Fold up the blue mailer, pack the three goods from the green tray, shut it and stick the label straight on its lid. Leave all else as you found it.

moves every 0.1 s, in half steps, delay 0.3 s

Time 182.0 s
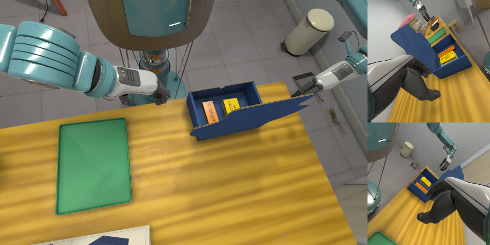C570 R488602297504600500598496521052t515513624i521580625m504581625e397567312 L613622317486599491583517553051t515487624i521420625m504420626e625579399

B499501500
B497508500
B493521501
B488534502
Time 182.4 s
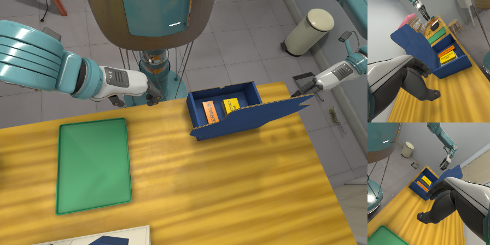C570 R485602297503600501598497521052t515513624i521580625m504581625e395567313 L613622317486599491583517553051t515487624i521420625m504420626e625579399

B484545503
B481552503
B480554503
B481551503
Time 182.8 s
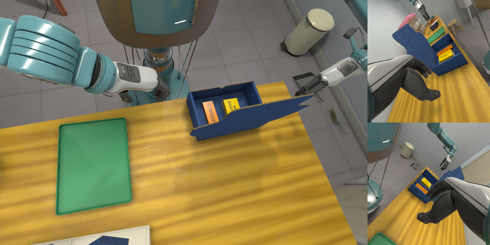C570 R492602301503600501598497521052t515513624i521580625m504581625e403567317 L621622322486599491583516553051t515487624i521420625m504420626e632579404

B484544503
R498500498 B488533502
B493520501
hold
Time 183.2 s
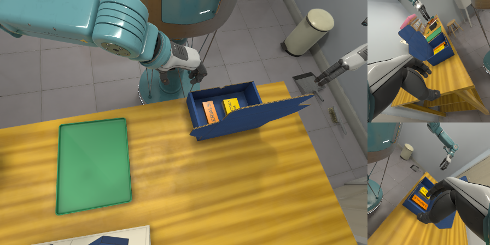C570 R515602315503600501597497522052t515513624i521580625m504581625e424567330 L643622337486599490583517554051t515487624i521420625m504420626e652579419

hold
R467490477497486494500 L463478492498514498500 B500500500
R445476457493472491500 L430458487494528499500
R454474440493466489500 L416450485492534499500
